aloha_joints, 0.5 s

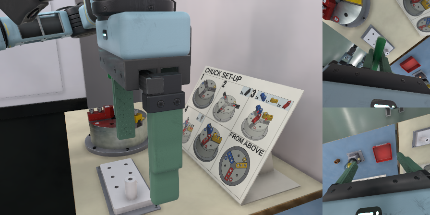R joints 4 113 16 125 -66 85 -142, 312 -388 300, 0 0 -100, 0 100 0, 110. L joints 105 22 -79 103 -82 100 112, 399 53 283, 1 -1 -100, 49 -87 1, 17. Torso joints 510. Base. Camera 255 -598 413, 34 89 -31, 93 -36 -2
[1.831, 0.385, -1.386, 1.804, -1.436, 1.752, 1.953, 0.16, 0.066, 1.966, 0.276, 2.181, -1.153, 1.477, -2.477, 1.00, 0.510, 0.000, 0.000, 0.000]

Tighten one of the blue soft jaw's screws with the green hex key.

[1.840, 0.715, -1.403, 1.847, -1.430, 1.764, 2.192, 0.00, 0.070, 1.966, 0.276, 2.182, -1.153, 1.480, -2.476, 1.00, 0.509, 0.000, 0.000, 0.000]
